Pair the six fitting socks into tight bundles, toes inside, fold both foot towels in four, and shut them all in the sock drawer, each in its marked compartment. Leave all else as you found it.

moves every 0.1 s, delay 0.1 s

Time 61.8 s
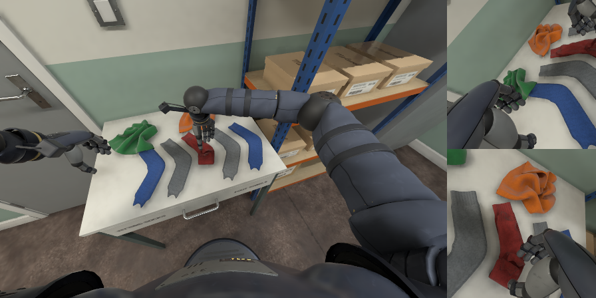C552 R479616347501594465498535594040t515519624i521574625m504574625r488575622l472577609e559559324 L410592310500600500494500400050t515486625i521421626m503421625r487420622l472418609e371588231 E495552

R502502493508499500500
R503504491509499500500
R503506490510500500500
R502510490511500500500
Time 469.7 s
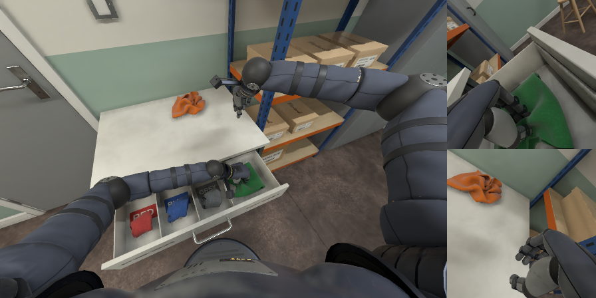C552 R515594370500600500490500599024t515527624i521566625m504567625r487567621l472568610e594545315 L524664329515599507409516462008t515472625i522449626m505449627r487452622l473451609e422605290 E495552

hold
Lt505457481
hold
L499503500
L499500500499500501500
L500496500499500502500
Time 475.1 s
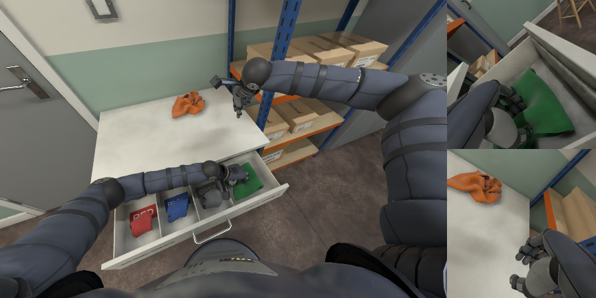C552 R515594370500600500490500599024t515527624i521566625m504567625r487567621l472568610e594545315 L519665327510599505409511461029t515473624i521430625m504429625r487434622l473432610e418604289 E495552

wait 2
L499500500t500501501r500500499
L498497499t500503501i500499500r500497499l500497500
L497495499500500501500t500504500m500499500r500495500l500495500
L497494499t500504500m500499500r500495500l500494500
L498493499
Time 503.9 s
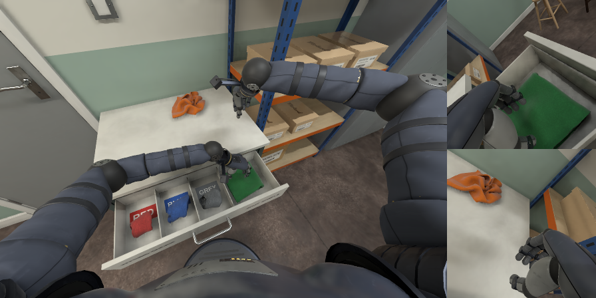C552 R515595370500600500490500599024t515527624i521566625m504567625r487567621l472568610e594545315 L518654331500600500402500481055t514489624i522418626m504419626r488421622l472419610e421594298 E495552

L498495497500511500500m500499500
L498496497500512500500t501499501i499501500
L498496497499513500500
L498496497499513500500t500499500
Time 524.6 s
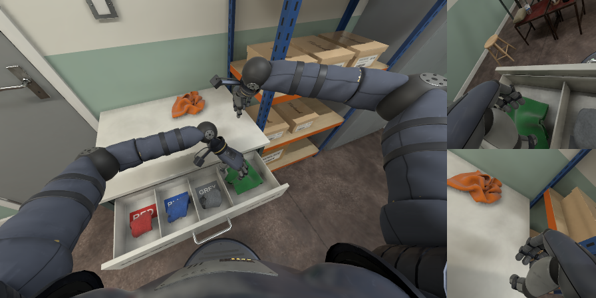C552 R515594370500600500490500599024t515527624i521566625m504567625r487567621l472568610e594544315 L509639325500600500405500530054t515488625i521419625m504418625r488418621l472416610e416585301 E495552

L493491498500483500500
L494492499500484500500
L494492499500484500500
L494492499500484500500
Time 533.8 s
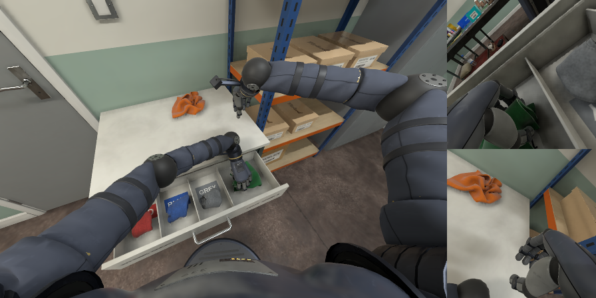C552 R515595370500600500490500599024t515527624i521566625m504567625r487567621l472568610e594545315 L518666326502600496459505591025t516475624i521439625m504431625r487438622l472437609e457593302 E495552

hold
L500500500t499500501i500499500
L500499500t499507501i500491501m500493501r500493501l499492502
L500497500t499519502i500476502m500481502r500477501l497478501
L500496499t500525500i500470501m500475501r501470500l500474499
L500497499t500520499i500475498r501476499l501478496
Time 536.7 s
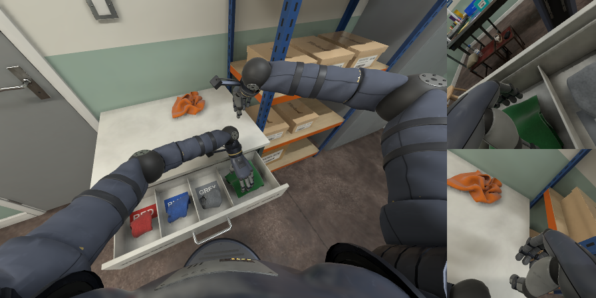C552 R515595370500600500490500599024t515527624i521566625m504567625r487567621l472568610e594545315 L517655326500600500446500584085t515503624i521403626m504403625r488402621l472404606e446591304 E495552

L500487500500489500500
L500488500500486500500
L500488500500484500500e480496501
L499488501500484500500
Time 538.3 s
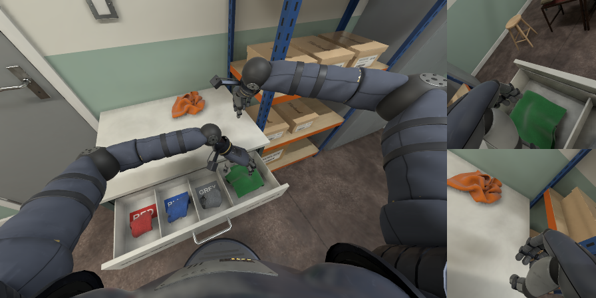C552 R515594370500600500490500599024t515527624i521566625m504567625r487567621l472568610e594545315 L516637326500600500400500503085t515503624i521403626m504403625r488402621l472404606e418585302 E495552

L497493499500485500500
L498493499500486500500
L498494499500486500500
L498495499500486500500
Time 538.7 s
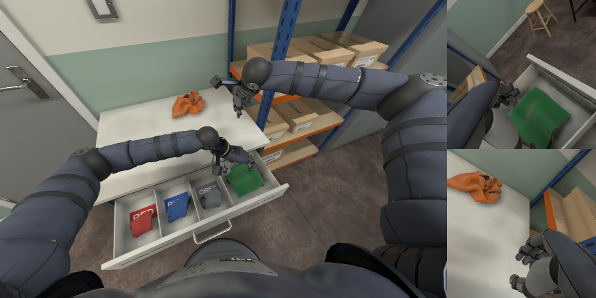C552 R515594370500600500490500599024t515527624i521566625m504567625r487567621l472568610e594545315 L515634326500600500402500480085t515503624i521403626m504403625r488402621l472404606e415584301 E495552

L498495498500487500500
L498496498500488500500
L498497499500490500500
L499498500500494500500
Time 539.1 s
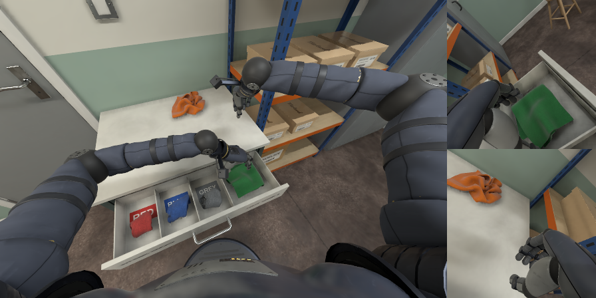C552 R515594370500600500490500599024t515527624i521566625m504567625r487567621l472568610e594545315 L514632326500600500407500463085t515503624i521403626m504403625r488402621l472404606e413586299 E495552

hold
hold
hold
L500502500500505500500t500492500i500508500m500508500r500509500l500508503
L500505500500510500500t500488500i500511500m500512500r500513500l500511503
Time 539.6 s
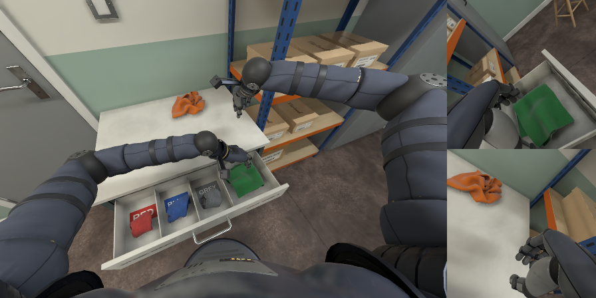C552 R515594370500600500490500599024t515527624i521566625m504567625r487567621l472568610e594545315 L514632326500600500408500462085t515503624i521404626m504403625r488403621l473404607e413586299 E495552

L499507500500512500500t500489500i500511500m500512500r500513500l500512502
L499507500500513500500t500489500i500511500m500512500r500512500l500509500
L499507500500514500500t500489500i500511500m500512500r500512500
L500507500500514500500t500490500i500512500m500511500r500510500l499507499
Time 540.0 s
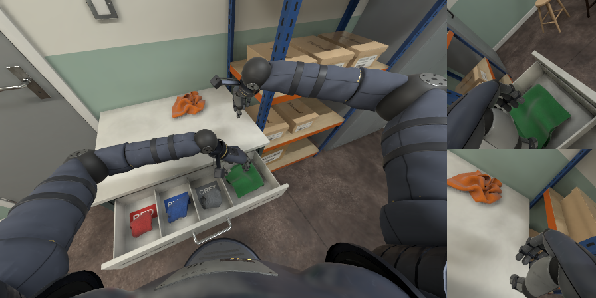C552 R515594370500600500490500599024t515527624i521566625m504567625r487567621l472568610e594545315 L514635326500600500402500480054t515488625i521419626m504420625r488420621l473421610e414585300 E495552

L499508501500514500500t500492500i500505500m500505500r500505500l499502499
L499509501500515500500t500497500i500504500m500503500r500502500l500503500
L499509500500516500500t500501500m500501500
L499509500500517500500t501495499i500505499m500503499l500502500
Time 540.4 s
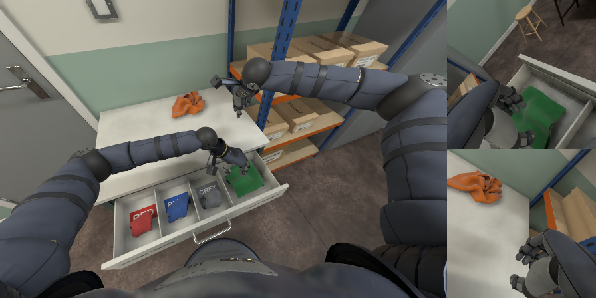C552 R515594370500600500490500599024t515527624i521566625m504567625r487567621l472568610e594545315 L514639326500600500400500503037t515480625i521428626m504428625r488428621l473425609e416586301 E495552

L499509501500517500500t500498500i500501500m500501500e510500504
L500510501500517500500i500499500
L499510501500517500500m500499500
L499510501500518500500
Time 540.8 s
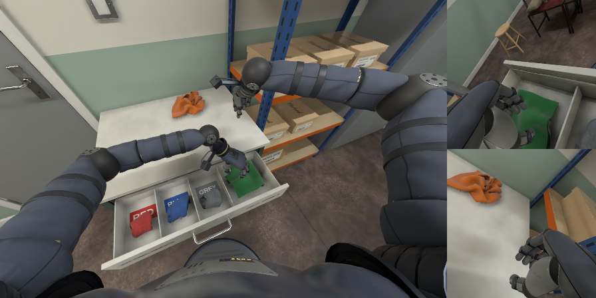C552 R515594370500600500490500599024t515527624i521566625m504567625r487567621l472568610e594545315 L513643326500600500405500531034t515478624i521429625m504429625r488428621l472426609e421587302 E495552

L499509502500518500500
L499510502499518500500
L498510502499517499500
L498510502500517499500
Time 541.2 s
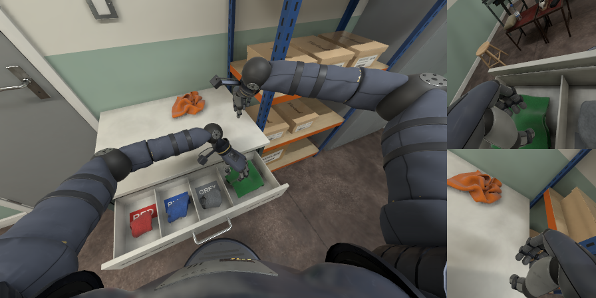C552 R515594370500600500490500599024t515527624i521566625m504567625r487567621l472568610e594545315 L513647327500600499415501553035t515478625i521429625m504429625r488428621l472426609e428589303 E495552

L498510501500517500500
L499511501500517500500
L500511501500516500500
L500511500500515500500
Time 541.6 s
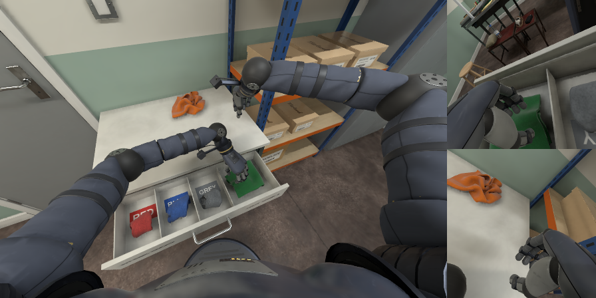C552 R515594370500600500490500599024t515527624i521566625m504567625r487567621l472568610e594545315 L512652328501600499432502573035t515478625i521429625m504429625r488428621l472426609e437590304 E495552

L499512500501511498500e511500501
L499514500502506497500
L498514500503504496500
L499515500502504496500
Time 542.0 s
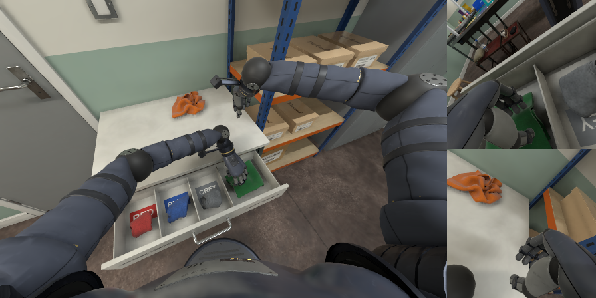C552 R515595370500600500490500599024t515527624i521566625m504567625r487567621l472568610e594545315 L512658328504600500443502582035t515478625i521429625m504429625r488428621l472426609e439591303 E495552

L499515500502503496500
L500513500502503496500
L499508500
hold
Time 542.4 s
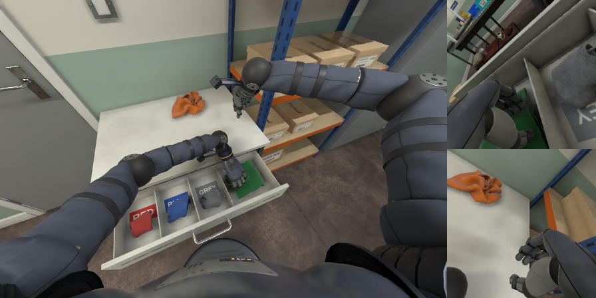C552 R515595370500600500490500599024t515527624i521566625m504567625r487567621l472568610e594545315 L512664328510599503447503585034t515478625i521429625m504429625r488428621l472426609e440594302 E495552

hold
Lm500500501
hold
Lr499501500
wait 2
L500501500m500499500
L500502500
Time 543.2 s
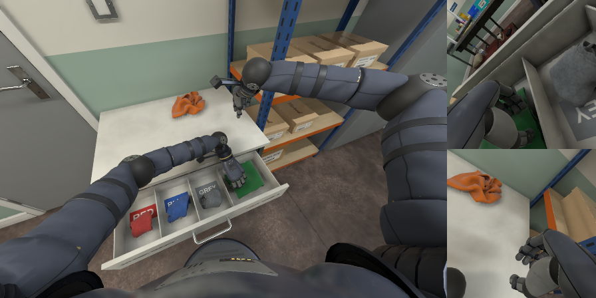C552 R515595370500600500490500599024t515527624i521566625m504567625r487567621l472568610e594545315 L512664328510599503447503585034t515478625i521429625m504429626r487429621l472426609e440594302 E495552

L501503500r500500501
Lm499499500
L500502500
L500502500r500499500
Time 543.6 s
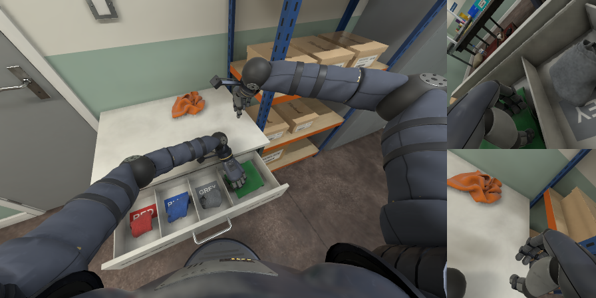C552 R515595370500600500490500599024t515527624i521566625m504567625r487567621l472568610e594545315 L512665328510599503447503585035t515478625i521429625m504429625r487429622l472426609e440595302 E495552

L500502500
L500502500r501499500
Lm500499501
L500502500
Lm501499501r500499500
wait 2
L500502500i499500500m500499500r500499500
hold
L500503500
Lr499499500
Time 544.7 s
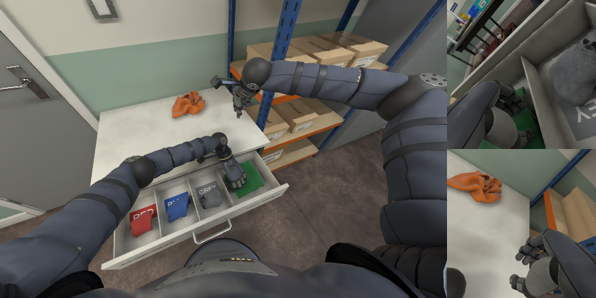C552 R515594370500600500490500599024t515527624i521566625m504567625r487567621l472568610e594545315 L512665328511599503447503585035t515478625i520429625m504429625r488428622l472426609e441595302 E495552

hold
hold
L500503500t500499500i501500500
Lm500499501
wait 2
Lt500494500i500505500m500504501r500504500l500505500
Lm500504500
Lt500495500i500505500m500505500r500505500l500505500
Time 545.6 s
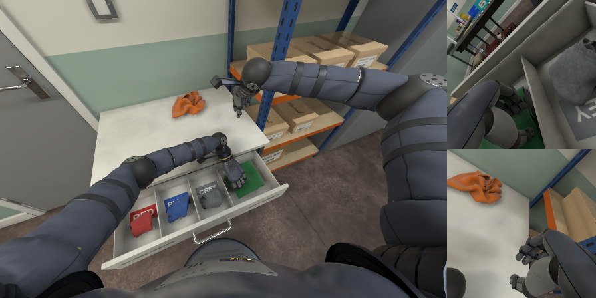C552 R515594370500600500490500599024t515527624i521566625m504567625r487567621l472568610e594545315 L512665328511599503447503585027t515474625i521432625m504432625r487431621l472430609e441595302 E495552

Lt500495500i500505500m500505500r500504500l500505500
Lt500495500i500505500r500504500l500505500
Lt500495500i500505500m500504501r500504500l500505500
Lt500495500i500505500m500504501r500504500l500505500
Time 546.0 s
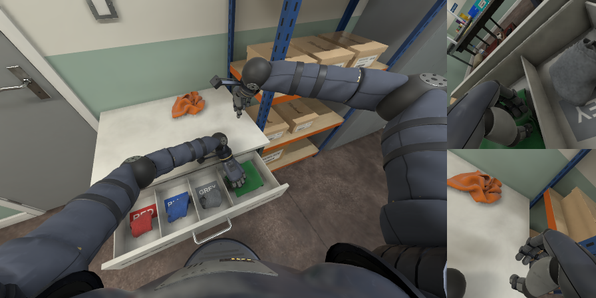C552 R515594370500600500490500599024t515527624i521566625m504567625r487567621l472568610e594545315 L512665328511599503448503585016t515468625i521438626m504437625r487435621l472436609e441595302 E495552

L499504501t500494500i500506500m500505501r500504500l500505500
L499504501t500494500i500506500m500505500r500504500l500505500
L499503500t500493500i500507500m500506500r500504500l500505500
Lt500492499i500508499m500501500r500505500l500505500
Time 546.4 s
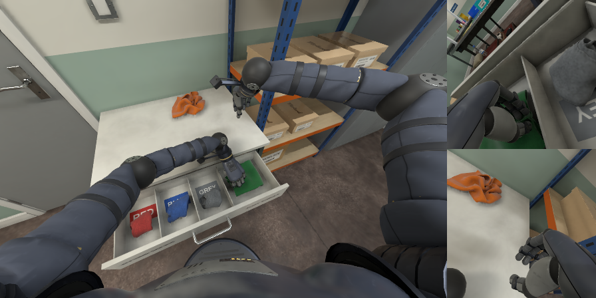C552 R515594370500600500490500599024t515527624i521566625m504567625r487567621l472568610e594545315 L512665328511599503448503585008t515465626i521443627m504442626r487440621l472443609e441595302 E495552

Lt500496499i500509499r500505500l500505500
L499503501i500509498r500505500l500505500
Lt501487496i499507498m500503499r500509500
Lt502472490i498512495m501507498
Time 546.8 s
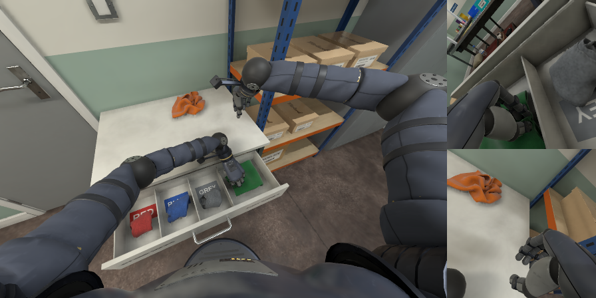C552 R515594370500600500490500599024t515527624i521566625m504567625r487567621l472568610e594545315 L512665328511599503448503585006t515465626i522448626m504442625r487445622l472449609e441595302 E495552

Lt504461481i497519491m501510496
Lt505459479i497522490m501510496
Li497522489
Lr501503499
Li497523489m500510495l500501500
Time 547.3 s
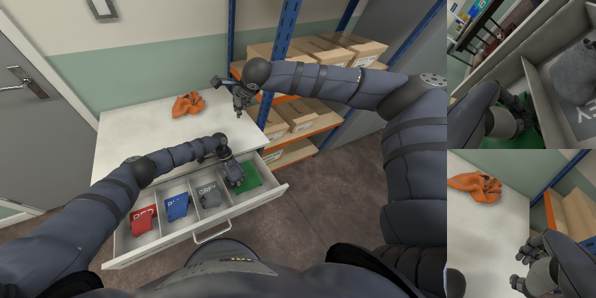C552 R515594370500600500490500599024t515527624i521566625m504567625r487567621l472568610e594545315 L512665328511599503448503585001t515460625i522446627m504443625r487450622l472449609e441595302 E495552

hold
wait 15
L499498501
L499494501
L500490501
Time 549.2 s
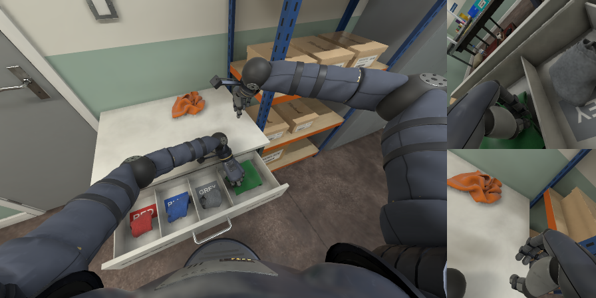C552 R515594370500600500490500599024t515527624i521566625m504567625r487567621l472568610e594545315 L512664328510599503448503585000t514460625i521445627m504444625r487450622l473450609e440594302 E495552

L500488500
L500486500
L500486500500499500500
L501485500499496501500
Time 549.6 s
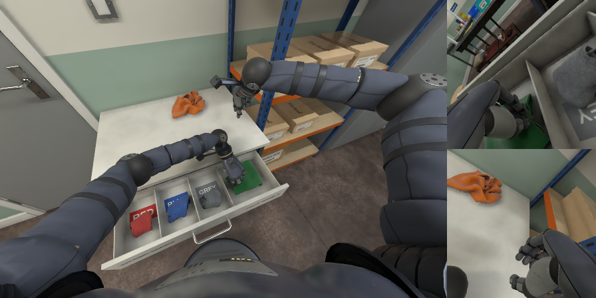C552 R515594370500600500490500599024t515527624i521566625m504567625r487567621l472568610e594545315 L512659328510599503447503585000t514460625i521445627m504445625r487451622l473450609e438592303 E495552

L502485500499493502500
L504485501499490503500
L505485500498488503500
L507484500498487503500
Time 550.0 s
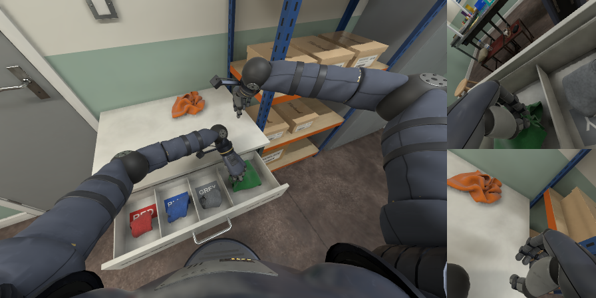C552 R515594370500600500490500599024t515527624i521566625m504567625r487567621l472568610e594545315 L513652328506600502437502578000t514460625i521445627m504445625r487451622l473450609e435590303 E495552

L509484501499487503500e496490504
L509485501499487504500
L507486500498487503500
L506487499499487502500
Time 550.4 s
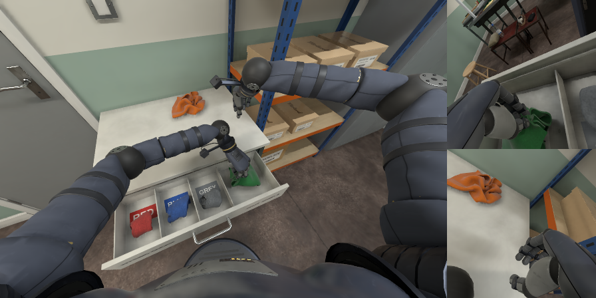C552 R515595370500600500490500599024t515527624i521566625m504567625r487567621l472568610e594545315 L516646328501600500423500564000t513459625i521445627m504444625r487451622l473450609e434587305 E495552

L505488500500487501500
L505488499500487500500
L504488499500487499500
L504489500500487500500
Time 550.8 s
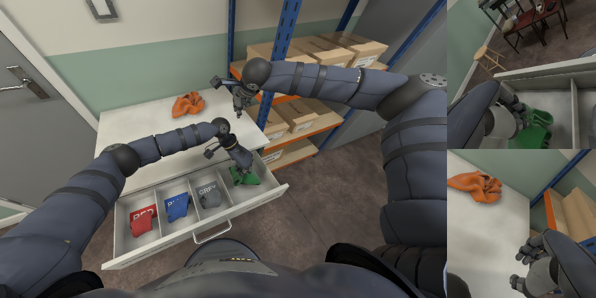C552 R515595370500600500490500599024t515527624i521566625m504567625r487567621l472568610e594545315 L519640328500600500412500548000t513459625i521445627m504444625r488451622l473450609e430585305 E495552

L504490500500487500500
L503491499500488500500
L503492499501489500500
L503493499501489500500
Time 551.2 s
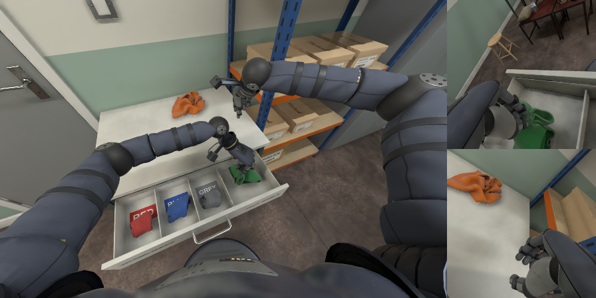C552 R515595370500600500490500599024t515527624i521566625m504567625r487567621l472568610e594545315 L520636328499600500404499528000t512459624i521446627m504444625r488451622l473450609e427584305 E495552

L503494499500489500500e494494501
L502494499500490500500e494494501
L502495499500492499500e495497500
L501497499500495499500t508463480
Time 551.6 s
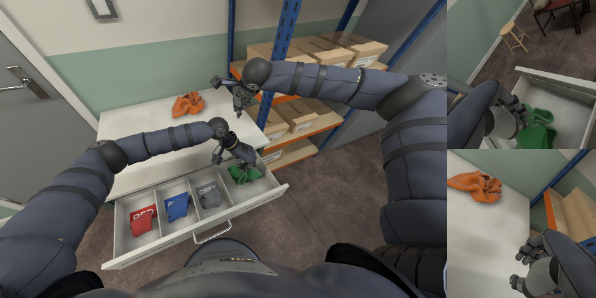C552 R515595370500600500490500599024t515527624i521566625m504567625r487567621l472568610e594545315 L521633328500600500401499515000t512459624i521446627m504444625r488451622l473450609e424582305 E495552

hold
hold
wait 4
L500499500
L500493499500497501500
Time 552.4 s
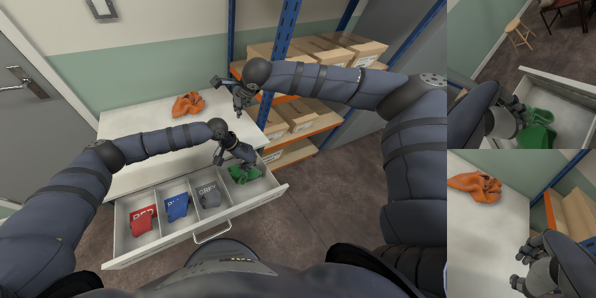C552 R515595370500600500490500599024t515527624i521566625m504567625r487567621l472568610e594545315 L522633327500600500401500512000t512459624i521446627m504444625r488451622l473450609e424582305 E495552

L500487499500494501500
L500485499500492500500
L500484498500491500500
L500484498500491500500
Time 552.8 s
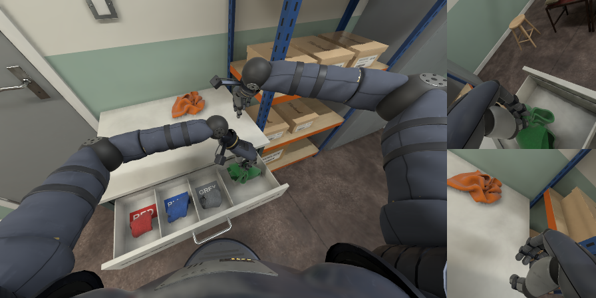C552 R515595370500600500490500599024t515527624i521566625m504567625r487567621l472568610e594545315 L522628327500600500400500503000t512459624i521446627m504444625r488451622l473450609e422578306 E495552

L500483499500492500500
L500483499500491500500
L499483498500491500500
L499482498500490500500
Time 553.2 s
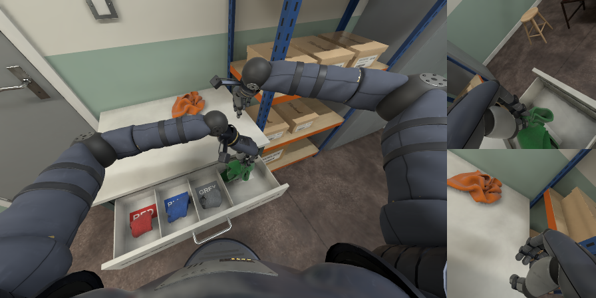C552 R515595370500600500490500599024t515527624i521566625m504567625r487567621l472568610e594545315 L522620326500600500401500489000t511459624i521446626m504444625r488451622l473450609e420575306 E495552

L499481499500490500500
L499482498500490500500
L499482498500490501500e498486503
L499481499500492501500
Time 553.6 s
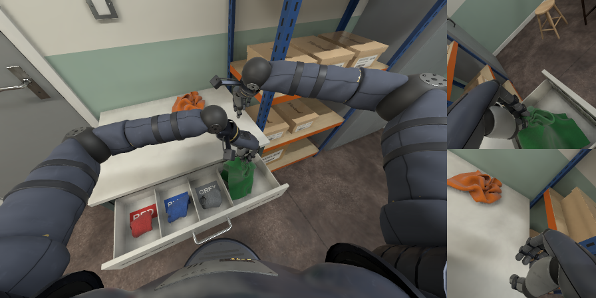C552 R515595370500600500490500599024t515527624i521566625m504567625r487567621l472568610e594545315 L521612326500600500403500474000t511459624i521446626m504443625r488451622l473450609e419570307 E495552

L498481499500495500500
L496481498500497500500
L494480498500498500500
L492479497500498500500
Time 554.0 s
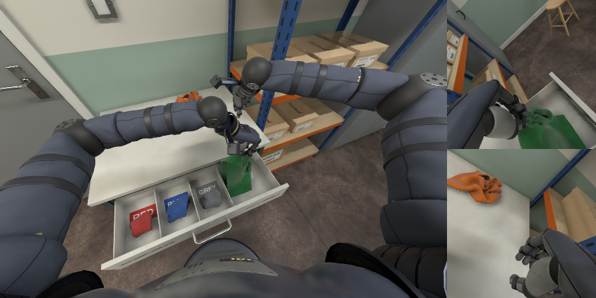C552 R515594370500600500490500599024t515527624i521566625m504567625r487567621l472568610e594545315 L520604325499600500405499467000t511458624i521446626m504443625r488451622l473450609e418565308 E495552

L491480497500498500500
L490480497500497500500
L489480496
L488480497500498501500
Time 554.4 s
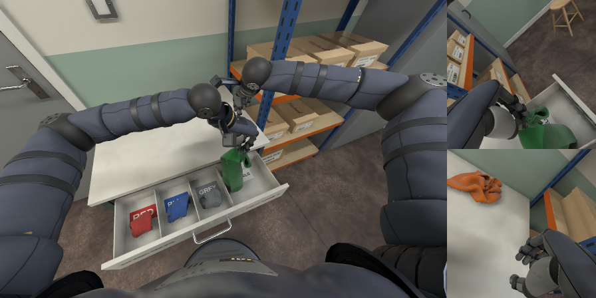C552 R515594370500600500490500599024t515527624i521566625m504567625r487567621l472568610e594545315 L516595324500600500407500464000t511458624i521446626m504443625r488451622l473450609e414560307 E495552

L488481497500498501500
L487482497500498500500
L487483497500498500500
L487484497
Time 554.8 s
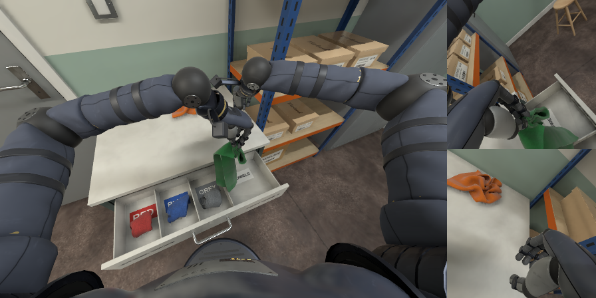C552 R515594370500600500490500599024t515527624i521566625m504567625r487567621l472568610e594545315 L509586322499600500408499461000t510458624i521446626m504443625r488451622l473450609e410556305 E495552

L486484498e489489495
L484484499e485489493
L483484500
L482485501
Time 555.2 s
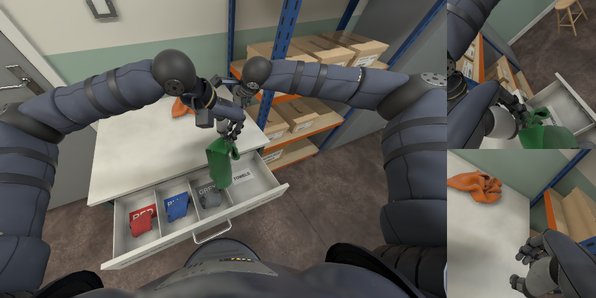C552 R515594370500600500490500599024t515527624i521566625m504567625r487567621l472568610e594544315 L503580322499600500408499461000t510458624i521446626m504443625r488451622l473450609e404552302 E495552

L482486501
L482485502
L481486502
L480487503
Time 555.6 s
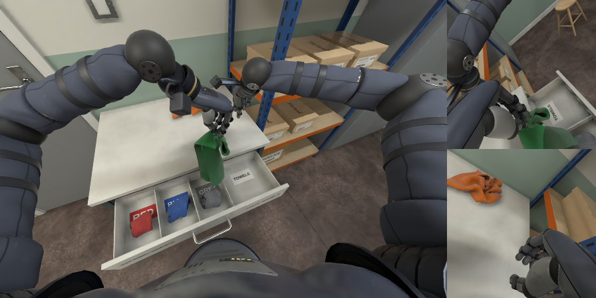C552 R515595370500600500490500599024t515527624i521566625m504567625r487567621l472568610e594545315 L496573322499600500408499461000t510458624i521446626m504443625r488451622l473450609e398550299 E495552

L480488503
L481488504
L481489504
L482489503
